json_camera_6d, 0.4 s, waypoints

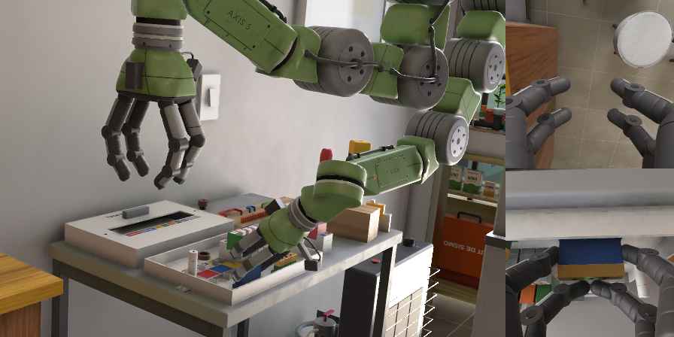R -12 172 1248, -62 58 53, -59 12 -80, 54, tips 18 -34 147, 18 36 146, -18 8 140, -18 -8 140. L -124 3 842, -8 97 21, 86 17 -47, 39, tips 18 28 146, 18 -27 146, -18 -27 146, -18 28 147. Base. Camera 1313, 8 -98 -21
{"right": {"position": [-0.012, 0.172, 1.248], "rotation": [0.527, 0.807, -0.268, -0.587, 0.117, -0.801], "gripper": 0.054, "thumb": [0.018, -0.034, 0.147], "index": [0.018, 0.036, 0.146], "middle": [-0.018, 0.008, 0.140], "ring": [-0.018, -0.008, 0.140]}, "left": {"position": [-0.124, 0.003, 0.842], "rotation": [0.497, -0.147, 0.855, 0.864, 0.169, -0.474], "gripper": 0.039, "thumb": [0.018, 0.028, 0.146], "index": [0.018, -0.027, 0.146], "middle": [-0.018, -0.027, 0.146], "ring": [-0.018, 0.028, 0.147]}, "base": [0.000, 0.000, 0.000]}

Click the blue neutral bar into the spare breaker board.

{"right": {"position": [-0.012, 0.175, 1.248], "rotation": [0.524, 0.809, -0.266, -0.587, 0.117, -0.801], "gripper": 0.038, "thumb": [0.018, -0.013, 0.141], "index": [0.021, 0.005, 0.138], "middle": [-0.018, 0.009, 0.140], "ring": [-0.018, -0.009, 0.140]}, "left": {"position": [-0.125, 0.003, 0.842], "rotation": [0.497, -0.147, 0.855, 0.864, 0.169, -0.474], "gripper": 0.038, "thumb": [0.018, 0.028, 0.146], "index": [0.018, -0.027, 0.146], "middle": [-0.018, -0.027, 0.146], "ring": [-0.018, 0.028, 0.147]}, "base": [0.000, 0.000, 0.000]}
